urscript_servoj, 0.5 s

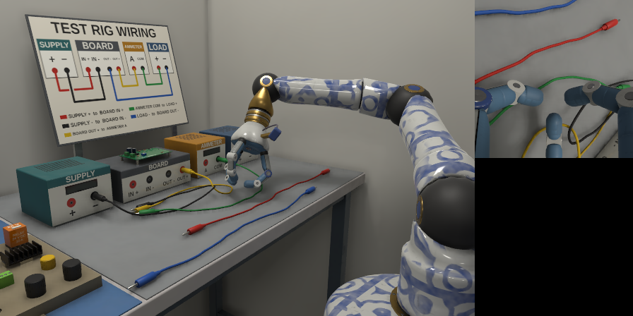R joints 57 68 94 92 -35 82 -13, 499 55 43, -17 54 -82, 70 65 29, 26, tips 0 -21 132, 18 11 133, -18 11 133. Torso joints 382. Base. Camera -138 631 323, 72 -65 -25, -67 -74 0
servoj([0.9984, 1.1931, 1.6457, 1.5974, -0.6150, 1.4361, -0.2308])
rq_move(208)
set_thumb([0.000, -0.021, 0.132])
set_index([0.018, 0.011, 0.133])
set_middle([-0.018, 0.011, 0.133])
set_torso([0.382])
set_base([0.000, 0.000, 0.0000])

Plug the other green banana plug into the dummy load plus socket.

servoj([0.9961, 1.2201, 1.6277, 1.6795, -0.6454, 1.3539, -0.1792])
set_thumb([0.000, -0.022, 0.133])
set_middle([-0.019, 0.011, 0.133])
set_base([0.000, 0.000, -0.0001])
